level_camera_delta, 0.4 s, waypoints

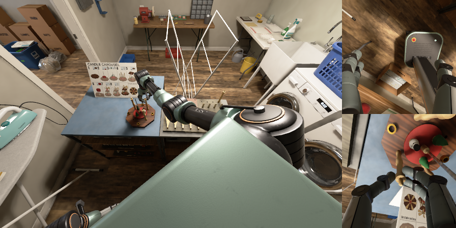R -191 647 587, -11 98 14, -88 -3 -48, 11, tips 0 -15 146, 12 14 146, -12 14 147. L -308 673 -91, -4 100 -2, 81 4 59, 126, tips 0 75 145, 12 -74 147, -12 -74 147. Base. Camera 1597, 0 82 57, 100 0 0

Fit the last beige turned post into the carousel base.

R500500500500500500514t500493499i500507500m500507500 L500500500500500501500 B500500500
